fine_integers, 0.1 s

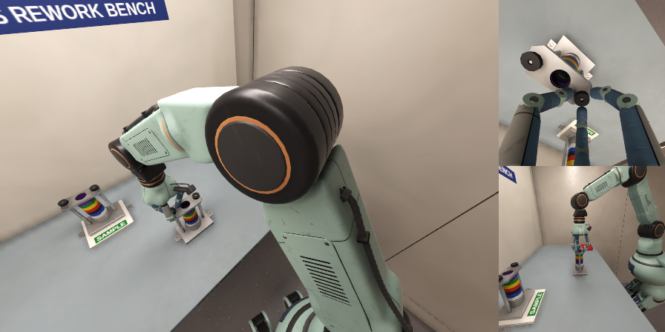R 426 267 1018, 1 1 -100, -50 86 0, 30, tips 0 -23 146, 20 12 147, -20 12 146. Base. Camera 47 175 1515, 64 -31 -70, -43 -90 0
42608,26678,101806,-8148,30249,80,3002,0,-2287,14612,1966,1160,14680,-2020,1169,14647,0,0,0

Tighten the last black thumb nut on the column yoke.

42600,26681,101794,-15692,27147,100,3029,0,-2234,14618,1905,1116,14670,-1982,1138,14641,0,5,2
